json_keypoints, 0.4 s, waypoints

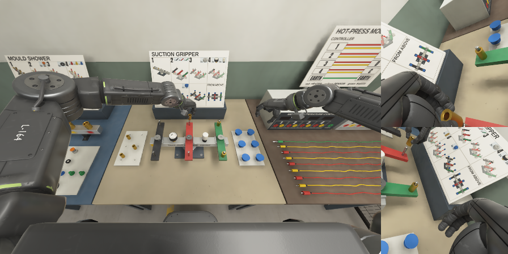R 508 -329 224, 0 1 -100, 77 64 0, 40, tips 13 13 105, 20 65 105, 5 66 105, -8 33 55, -18 32 50. L 564 2 179, -1 0 -100, -70 71 1, 10, tips 13 -29 105, 20 -51 106, 5 -52 105, -9 -35 47, -18 -35 43. Base. Head 0 52. Camera 130 -3 646, 61 0 -79, 0 -100 0
{"right": {"points": [508.4, -329.9, 343.5, 485.6, -348.5, 223.4, 531.4, -310.0, 223.6], "thumb": [12.6, 13.2, 104.6], "index": [20.0, 65.4, 104.8], "middle": [4.9, 66.0, 105.5], "ring": [-8.0, 33.5, 55.3], "little": [-17.9, 32.4, 49.6]}, "left": {"points": [564.4, 1.3, 298.6, 553.1, 12.5, 178.7, 574.4, -9.0, 178.5], "thumb": [12.6, -28.6, 104.5], "index": [19.7, -51.2, 105.6], "middle": [5.1, -51.7, 105.3], "ring": [-8.8, -35.3, 47.0], "little": [-18.3, -34.9, 43.0]}, "base": [0.0, 0.0, 0.000], "head": [-0.002, 0.909]}

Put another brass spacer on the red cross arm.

{"right": {"points": [508.2, -329.2, 343.8, 485.3, -348.1, 223.7, 531.3, -309.3, 223.9], "thumb": [12.8, 13.2, 104.6], "index": [20.0, 66.2, 105.1], "ring": [-8.1, 33.6, 54.6], "little": [-17.8, 32.5, 49.7]}, "left": {"points": [563.4, 1.5, 294.4, 556.6, 9.0, 174.4, 570.7, -5.2, 174.4], "thumb": [12.0, -43.6, 99.5], "index": [18.5, -43.2, 103.2], "middle": [4.6, -44.1, 101.6], "ring": [-9.0, -35.3, 46.9], "little": [-18.0, -34.9, 42.9]}, "base": [-0.1, 0.1, 0.000], "head": [0.001, 0.907]}
